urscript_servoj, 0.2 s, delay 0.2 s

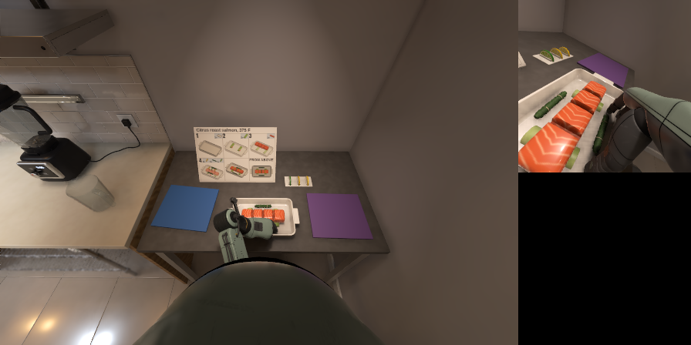R joints -19 -5 110 -40 -105 102, 467 -10 886, 19 0 -98, 0 -100 0, 73, tips 19 -3 149, 20 123 149, 8 54 84, -13 50 75. Torso joints 748. Base. Head 0 50. Camera 107 0 1724, 64 0 -77, 0 -100 0
servoj([-0.3337, -0.0815, 1.9229, -0.6921, -1.8351, 1.7807])
rq_move(94)
set_thumb([0.019, -0.003, 0.149])
set_index([0.020, 0.123, 0.149])
set_middle([0.008, 0.054, 0.084])
set_ring([-0.013, 0.050, 0.075])
set_torso([0.748])
set_base([0.000, 0.000, 0.0000])
set_head([0.0012, 0.8743])

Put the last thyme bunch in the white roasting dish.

servoj([-0.3421, -0.0889, 2.0055, -0.7128, -1.8699, 1.7562])
rq_move(97)
set_thumb([0.019, -0.004, 0.148])
set_index([0.019, 0.120, 0.150])
set_middle([0.008, 0.053, 0.090])
set_ring([-0.013, 0.048, 0.080])
set_base([0.000, 0.000, -0.0002])
set_head([0.0036, 0.8738])
